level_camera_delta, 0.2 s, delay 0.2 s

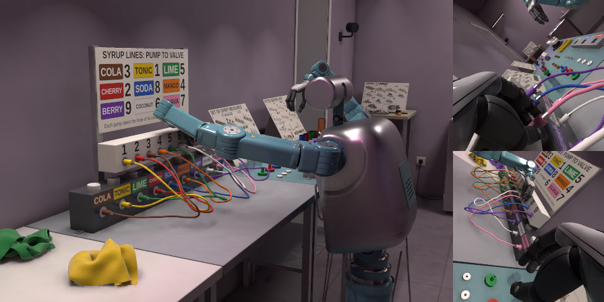R 311 232 2318, -15 98 -12, -87 -19 -45, 25, tips 15 27 124, 24 67 126, 7 67 125. L -129 323 1965, 13 90 41, -41 43 -80, 9, tips 18 -34 124, 25 -59 126, 7 -58 125. Base. Camera 520, 0 18 98, 100 0 0

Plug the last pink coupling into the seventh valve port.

R498500500500500500499t500500500i500500500 L492501501499499500491t501475490i496514495m499512494 B500500500
